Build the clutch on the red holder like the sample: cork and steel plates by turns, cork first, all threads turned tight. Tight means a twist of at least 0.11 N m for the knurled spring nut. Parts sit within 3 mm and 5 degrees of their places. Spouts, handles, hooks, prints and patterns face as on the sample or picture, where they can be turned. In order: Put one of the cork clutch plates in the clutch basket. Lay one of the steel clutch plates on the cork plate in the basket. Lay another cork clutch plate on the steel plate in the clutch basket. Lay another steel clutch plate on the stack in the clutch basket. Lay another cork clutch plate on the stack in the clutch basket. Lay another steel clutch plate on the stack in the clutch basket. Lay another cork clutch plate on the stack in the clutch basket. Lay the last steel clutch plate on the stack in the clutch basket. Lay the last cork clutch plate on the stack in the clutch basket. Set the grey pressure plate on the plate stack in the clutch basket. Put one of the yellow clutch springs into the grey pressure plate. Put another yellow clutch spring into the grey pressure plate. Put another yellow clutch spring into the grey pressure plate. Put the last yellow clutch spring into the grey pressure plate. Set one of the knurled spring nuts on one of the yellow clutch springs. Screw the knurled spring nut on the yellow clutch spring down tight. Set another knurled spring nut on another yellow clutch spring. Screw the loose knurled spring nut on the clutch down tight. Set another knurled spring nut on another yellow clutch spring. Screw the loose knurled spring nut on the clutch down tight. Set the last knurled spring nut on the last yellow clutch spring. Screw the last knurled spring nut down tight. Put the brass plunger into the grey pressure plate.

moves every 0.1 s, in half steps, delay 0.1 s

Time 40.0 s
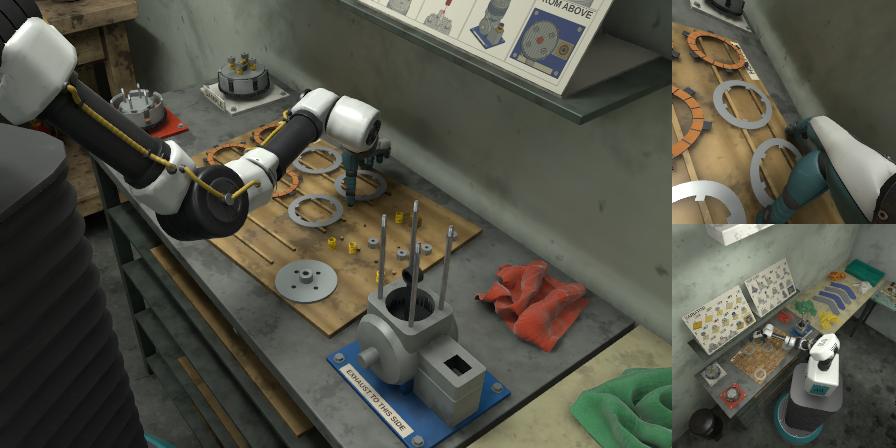C538 R513683520501600506522494597096t515481619i522609623m504608623r486618616l472611598e457632432

Ri501503499m500492501r499503499
Rm500492501
Rm500492501r500502499
Ri500503498m500492500r500502499
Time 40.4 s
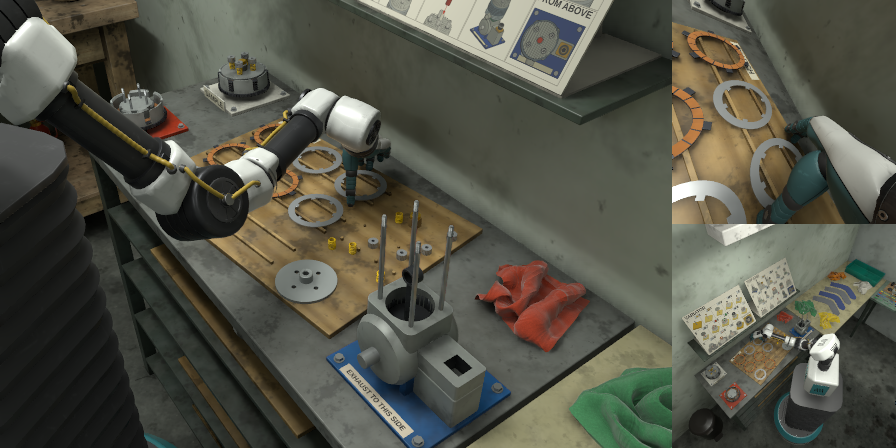C538 R513683520501600506522494597096t515481619i523611622m503598624r486621615l472611598e457632432

Ri500503498m500493500
Rm500493500
Rm501493500r500501500
Rr500501500
Rr500501500
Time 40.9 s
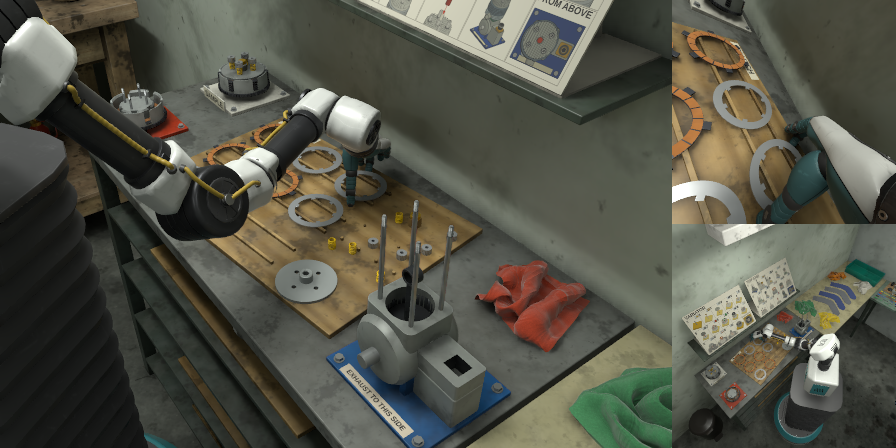C538 R513683520501600506522494597096t515480619i523610623m504591624r485624614l472611598e457632432

Rr500501500
R497496500
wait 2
R497494500
R497488500t500502501
R498478499
R498464499
R498456499
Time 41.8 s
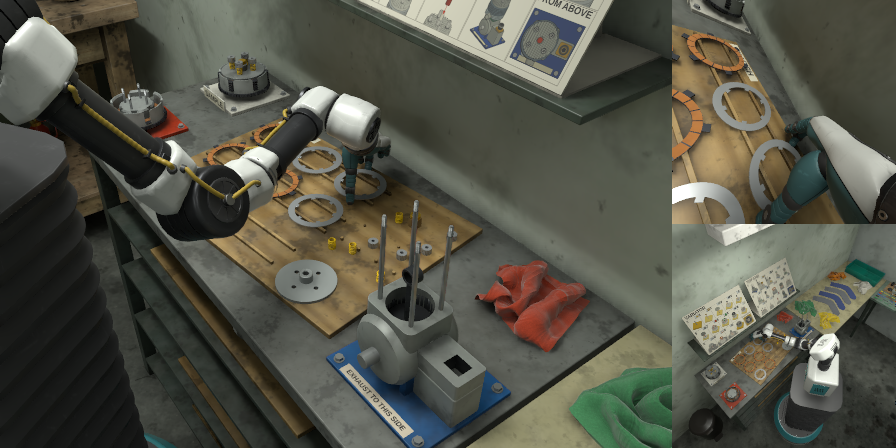C538 R513681520501600506522494597096t516480619i523610623m504591625r485625614l472611598e458632432

R498460499
R496470499
R496482499
hold
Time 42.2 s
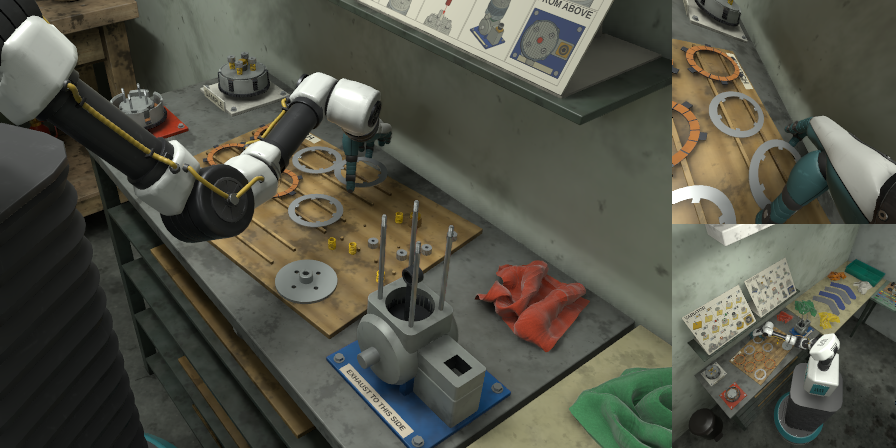C538 R513675520501600506523494597096t516480619i523610623m504591625r485625614l472611598e459631430

hold
R496494502
R481480507496506502500
R458460514493514502500
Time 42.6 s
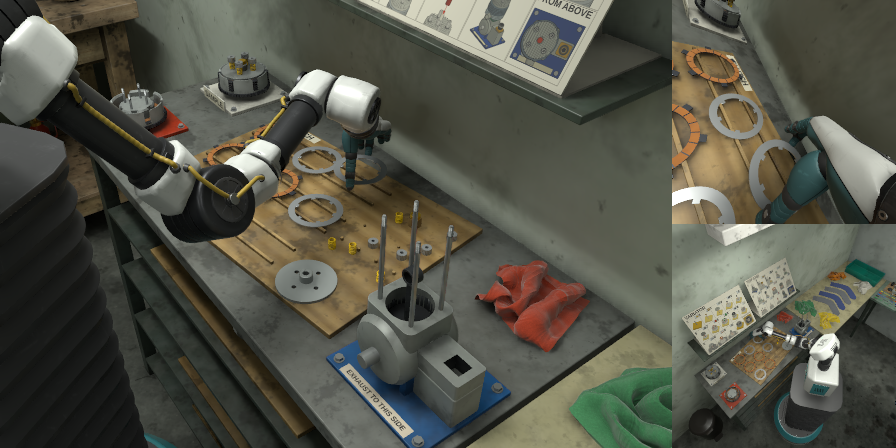C538 R512673520501600506523494597096t516480619i523610623m504591625r485625614l472611598e459631430

R435440523492520501500
R420432528493526502500
R406442534496532502500
R400462535500534500500
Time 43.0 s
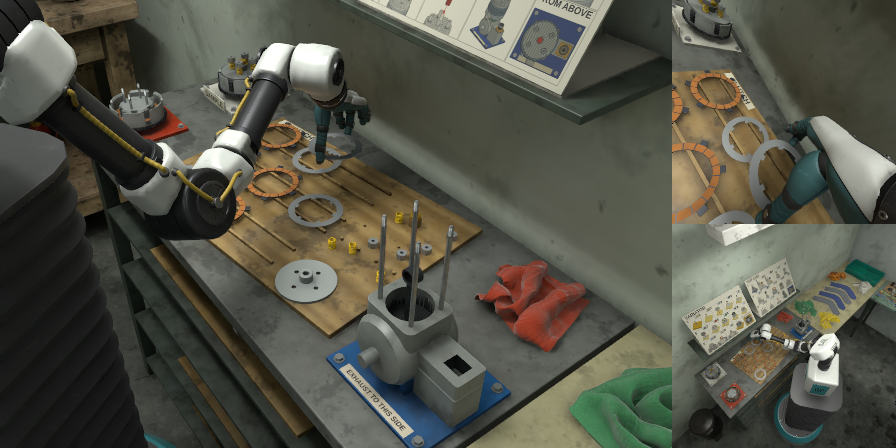C538 R499662525500600501538499592096t516480619i523610623m504591625r485625614l472611598e452635435

R404480530503532497500
R419490525504526495500
R442498518502518494500
R464498511502512494500
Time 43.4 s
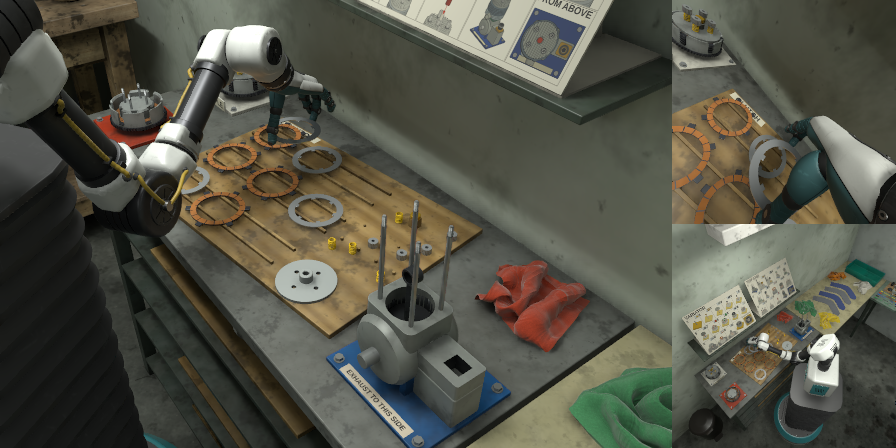C538 R481659532502600503557496582096t516480619i523610623m504591625r485625614l472611598e431641446

R483498504
R492498501
hold
hold
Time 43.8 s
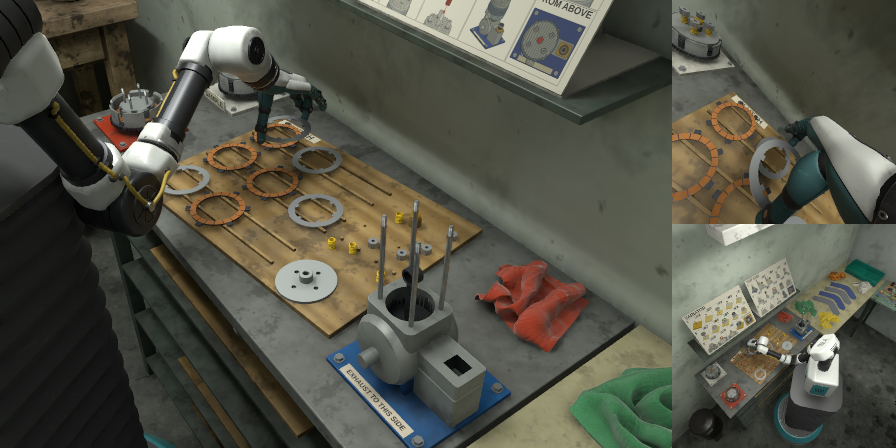C538 R478659532505600503560494580096t516480619i523610622m504591625r485625614l472611598e424642448

B500501501
B502507507
B504520519
B506535533
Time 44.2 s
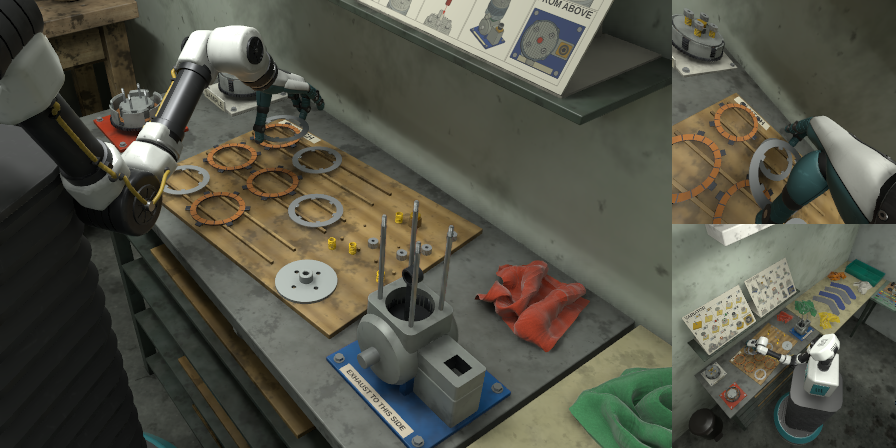C538 R474659536504600504558494581096t516480619i523610622m504591625r485625614l472611598e420642451

B508547545
B510556553
B510561558
B510563559
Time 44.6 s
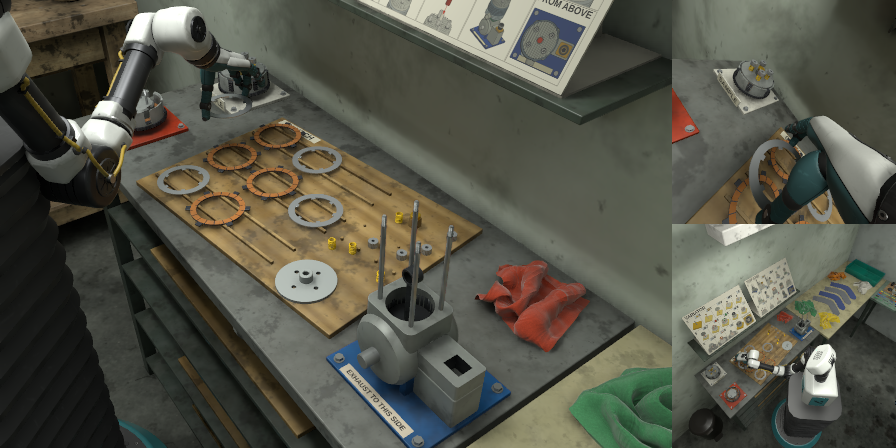C538 R436659562504600504545495589096t516480619i523610622m504591625r485625614l472611598e397642470

B509559557
B509552551
B507541541
B505528527
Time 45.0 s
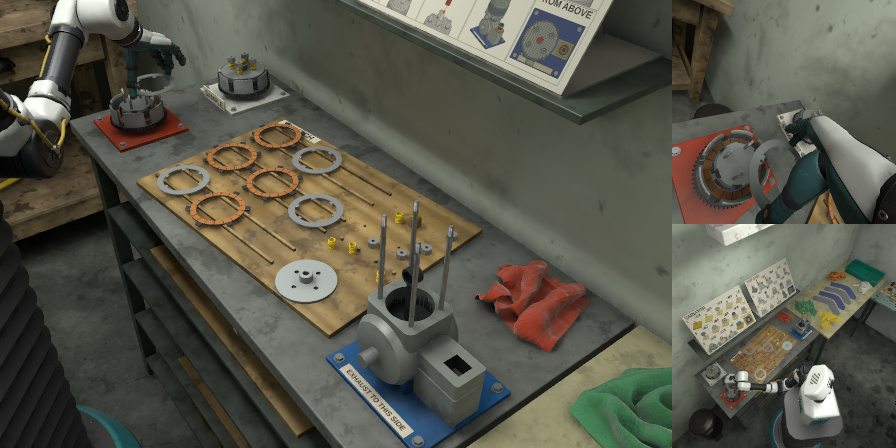C538 R397659582504600505532495595096t516480619i523610622m504591625r485625614l472611598e373642484

B502514513
hold
hold
hold
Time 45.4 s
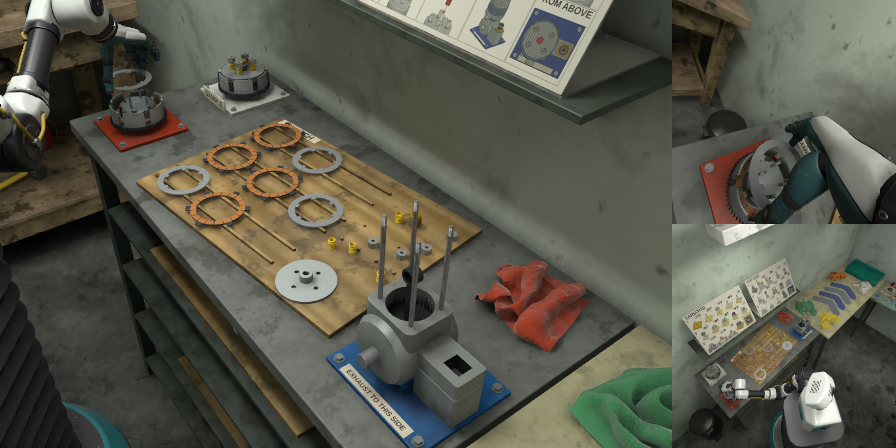C538 R391659584503600505530494595096t516480619i523610622m504591625r485625614l472611598e369642486

hold
hold
hold
hold
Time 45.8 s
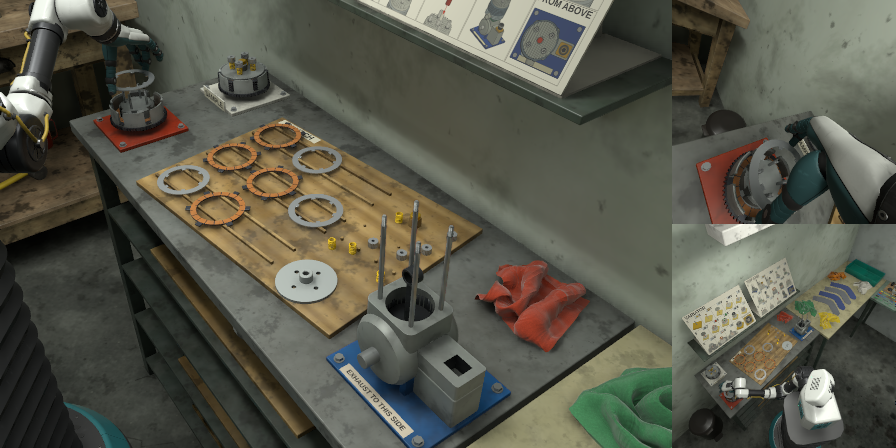C538 R392659584503600505530495595096t516480619i523610622m504591625r485625614l472611598e368642486

hold
hold
hold
R503518496
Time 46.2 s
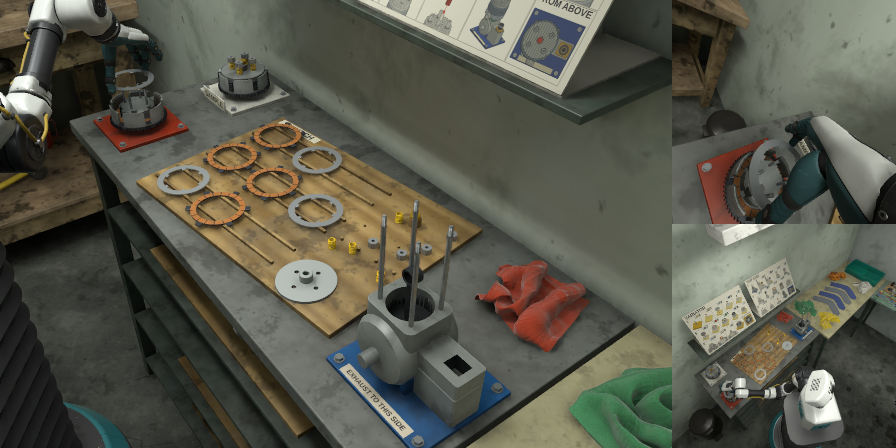C538 R392659584503600505530495595096t516480619i523610622m504591625r485625614l472611598e369642486

R507538496
R507550496500502500500
R503546496
R498534497
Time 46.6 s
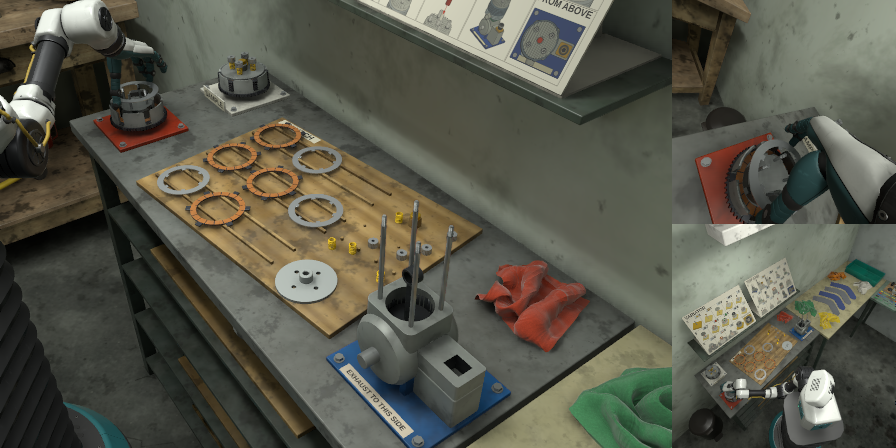C538 R393667584503600505530495595096t516480619i523610622m504591625r485625614l472611598e370643484

R497520499
R497514499
R497514499
R499514498
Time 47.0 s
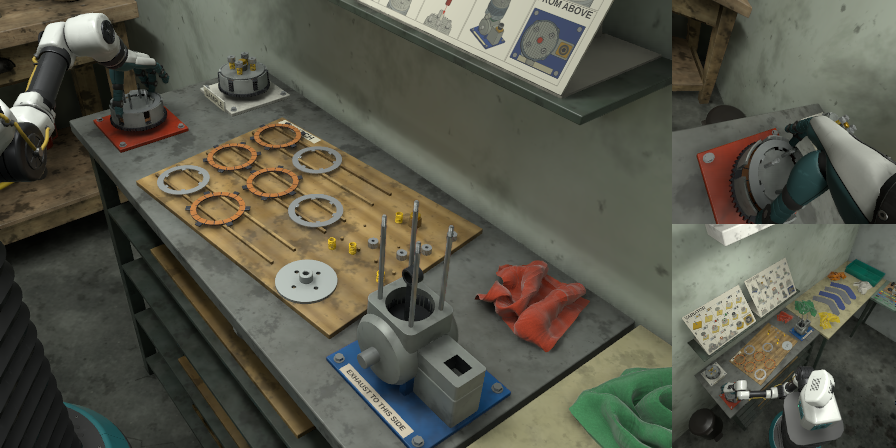C538 R393672584503600505531495595096t516480619i523610622m504591625r485625614l472611598e369644482

R499514498
R499508498
hold
hold
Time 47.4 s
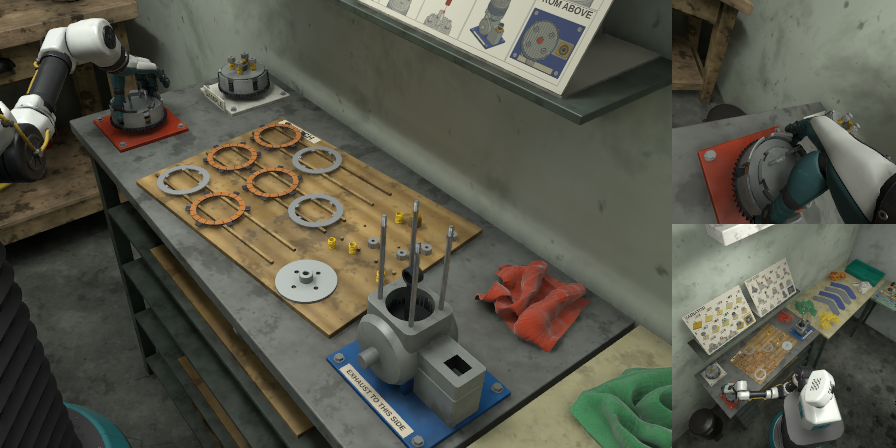C538 R393675583503600504531495595096t516480619i523610622m504591624r485625614l472611598e370644482

Ri500503499m500497500
Rt500501500i500501500m500499500
Rt500499499m500501500r500501499l500501499
Rt500496498i500502499m500503500r500503497l500503497
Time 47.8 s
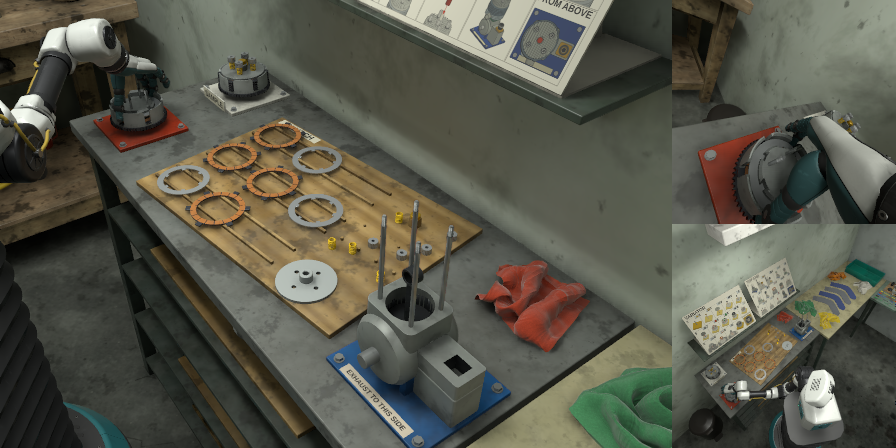C538 R393675583503600504531495595096t516480619i523612622m504592625r485625614l472611598e370644482

Rt500494497i500506497m500505500r500505496l500505496
Rt499490494i499509495m500521497r501500498l500505496
Rt503490492m500522495r502493503l500501499
Rt498493493i499504497r502490505l500498502
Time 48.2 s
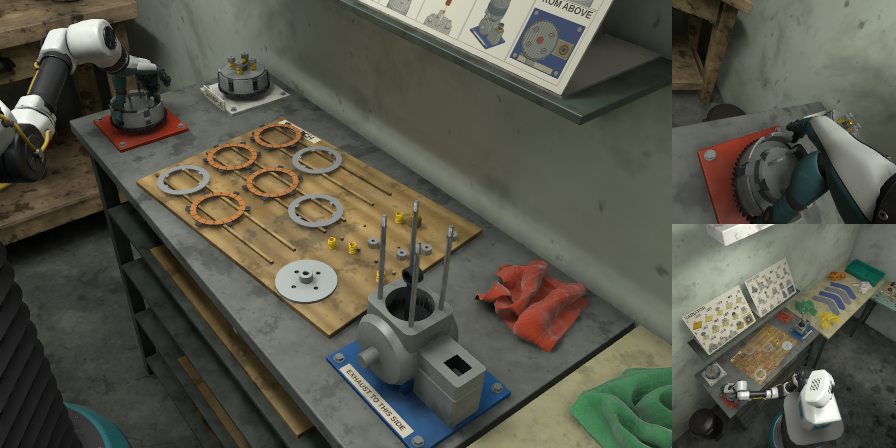C538 R393675583503600504531495595096t517473615i522615620m504605624r486627611l472616594e370644482

Rt498501499r501492504
R497496499t497507505r500495502
Rt497510507r500497501
Rt499508505
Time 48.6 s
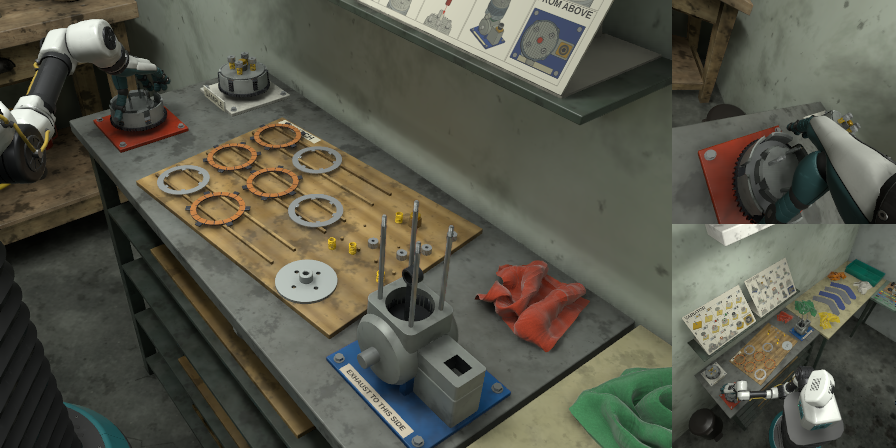C538 R393675583503600505531495595096t515472615i521615620m504616620r487617616l472613596e369644481

Rt500506502m500499500
R500486500t499505501
R500474500t500504500
R499456498t501502500
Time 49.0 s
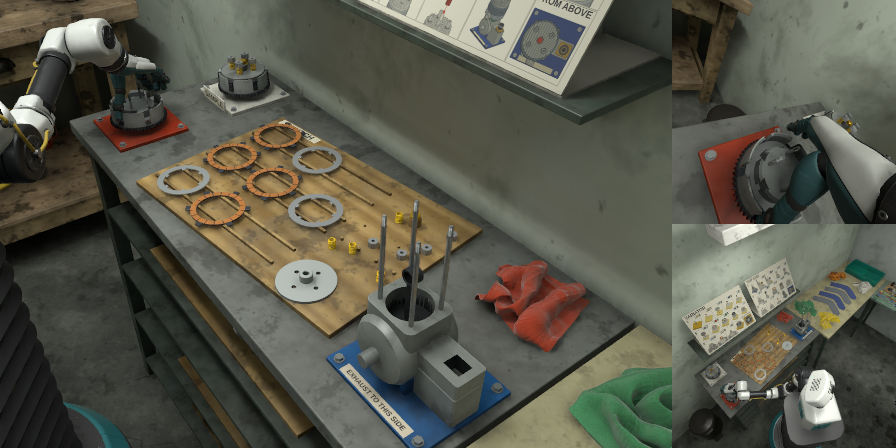C538 R393673583503600505531494595096t516480617i521615620m504615620r487616616l472613596e369644482

R497444499
R497440499t502499500
R497446499t500498500
R497458499
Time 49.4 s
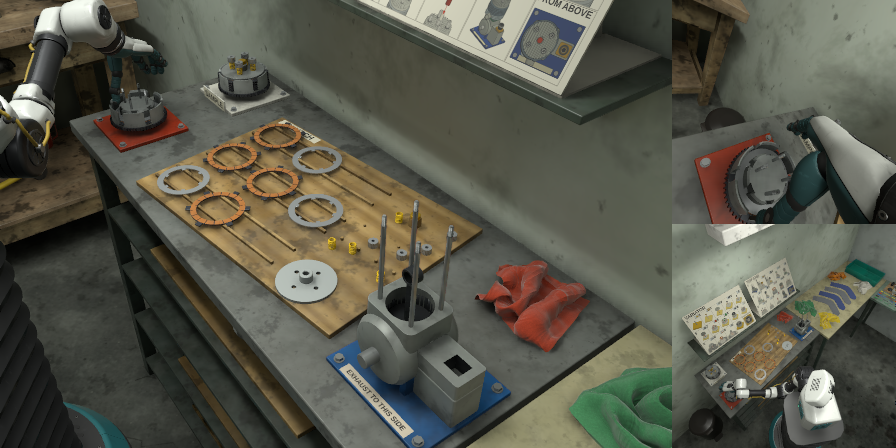C538 R393663583503600505531494595096t517480617i521615620m504615620r487616616l472613596e370643484

R499472498
R499484498
Rt499499500
hold
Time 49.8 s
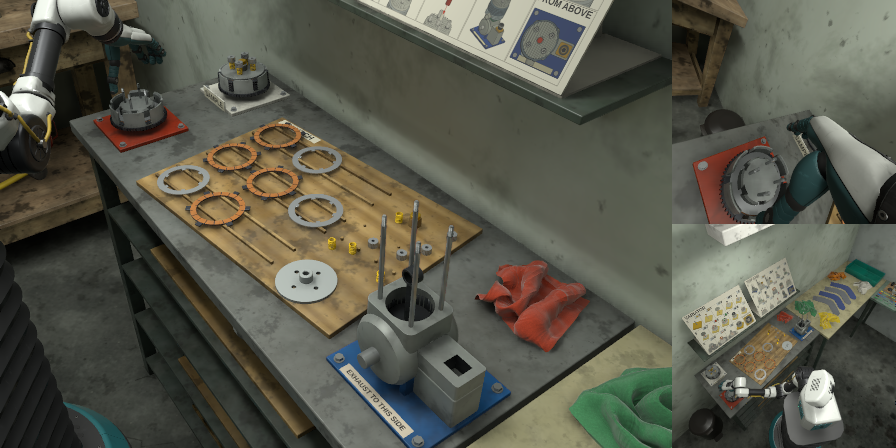C538 R393659583503600505531495595096t516479617i521615620m504615620r487616616l472613596e370642486

Rt500499500
R501498497t500499500i500502497m500502499r500501499l500501499
R519498494498508501500t500498499
R543496487497516502500
R572496480497526504500
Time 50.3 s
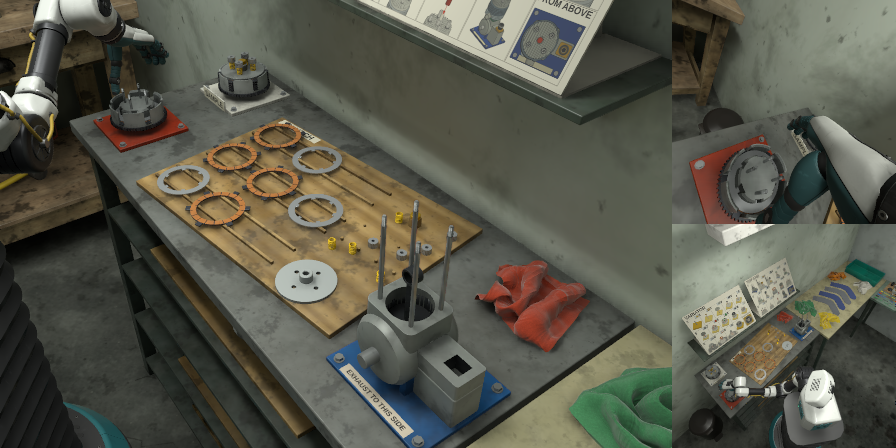C538 R396659583503600504534496594096t516477617i521616618m504617619r487617616l472613596e371642486

R590496477496532505500
R600498474496536505500
R603496475497538502500
R600498474498538501500
